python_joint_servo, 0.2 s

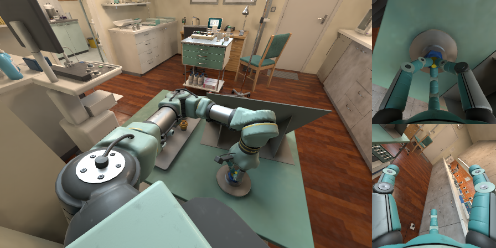R joints -2 126 -82 117 36 103 46, 295 -501 234, 90 43 -7, 42 -83 37, 142, tips 0 -82 147, 71 41 147, -71 41 147. L joints 73 38 -75 126 -144 128 134, 390 149 63, 0 1 -100, -8 100 1, 7, tips 0 11 146, 10 -6 146, -10 -6 146. Torso joints 306. Base. Head 50 42. Camera 78 62 547, 48 57 -67, 77 -64 0
right.servo_j([-0.039, 2.202, -1.425, 2.044, 0.634, 1.793, 0.807])
right.gripper.move(0.142)
right.move_thumb(0.000, -0.082, 0.147)
right.move_index(0.071, 0.041, 0.147)
right.move_middle(-0.071, 0.041, 0.147)
left.servo_j([1.281, 0.660, -1.306, 2.193, -2.506, 2.230, 2.342])
left.gripper.move(0.007)
left.move_thumb(0.000, 0.011, 0.146)
left.move_index(0.010, -0.006, 0.146)
left.move_middle(-0.010, -0.006, 0.146)
torso.move(0.306)
base.move(0.000, 0.000, 0.000)
head.move(0.872, 0.734)

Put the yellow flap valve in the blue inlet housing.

left.gripper.move(0.010)
left.move_thumb(0.000, 0.014, 0.146)
left.move_index(0.012, -0.007, 0.146)
left.move_middle(-0.012, -0.007, 0.146)
head.move(0.870, 0.734)
